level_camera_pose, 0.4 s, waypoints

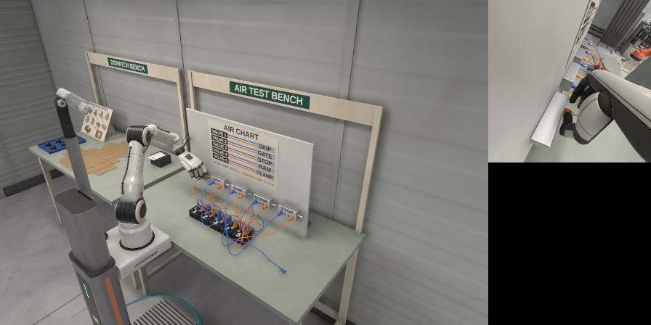R -302 1060 1850, 17 97 20, 76 0 -65, 14, tips 24 42 154, 25 92 156, 9 62 101, -15 59 87, -31 56 80. Base. Camera 2063, -1 46 89, 100 2 0
R425765712517597520576500435014t500500500i500500500m500500500r500500500l500500500 B500500500

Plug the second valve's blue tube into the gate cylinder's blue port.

R420755706517597520576500435013m500500504r501498505l500500504
